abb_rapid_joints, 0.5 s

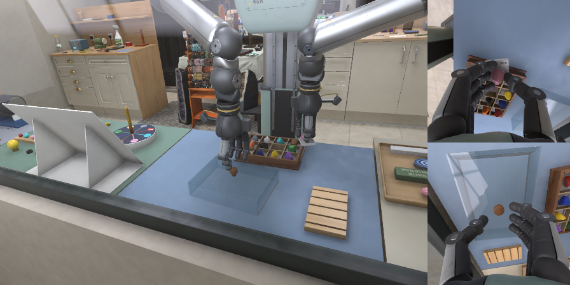R joints 87 4 -116 72 -65 8 -15, 540 -17 907, -6 -1 -100, -99 10 6, 38, tips 0 -29 145, 23 27 147, 0 27 147, -23 26 147. L joints 76 35 -115 129 -70 -30 14, 297 149 887, 0 -1 -100, 97 22 0, 19, tips 0 17 145, 23 -12 145, 0 -20 148, -23 -13 145. Torso joints 857. Base. Camera 1168 245 1310, -80 -40 -45, -41 91 -9
T_ROB_R: MoveAbsJ [87.0,4.3,-116.4,72.3,-65.0,7.7,-14.6], vmax, fine, tool0;
T_ROB_R: g_MoveTo 38.2;
T_ROB_R: Set_thumb [0.0,-28.9,145.2];
T_ROB_R: Set_index [23.0,27.1,146.6];
T_ROB_R: Set_middle [0.0,27.1,147.0];
T_ROB_R: Set_ring [-23.0,26.3,146.9];
T_ROB_L: MoveAbsJ [75.6,35.3,-114.9,129.3,-70.2,-30.2,14.0], vmax, fine, tool0;
T_ROB_L: g_MoveTo 19.1;
T_ROB_L: Set_thumb [0.0,17.0,144.8];
T_ROB_L: Set_index [23.0,-11.9,144.9];
T_ROB_L: Set_middle [0.0,-19.7,147.6];
T_ROB_L: Set_ring [-23.0,-12.9,145.2];
Set_torso [857.3];
Set_base [0.0,0.0,0.0];

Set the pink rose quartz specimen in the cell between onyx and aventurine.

T_ROB_R: g_MoveTo 38.9;
T_ROB_R: Set_thumb [0.0,-29.2,145.6];
T_ROB_R: Set_index [23.0,26.7,147.1];
T_ROB_R: Set_middle [0.0,28.0,146.9];
T_ROB_R: Set_ring [-23.0,26.6,147.0];
T_ROB_L: MoveAbsJ [77.0,22.8,-115.2,124.1,-70.6,-26.5,72.2], vmax, fine, tool0;
T_ROB_L: g_MoveTo 4.1;
T_ROB_L: Set_thumb [0.0,10.3,141.7];
T_ROB_L: Set_index [23.0,-11.6,144.8];
T_ROB_L: Set_middle [0.0,-8.7,143.6];
T_ROB_L: Set_ring [-23.0,-12.8,145.3];
Set_base [-0.1,0.0,0.0];
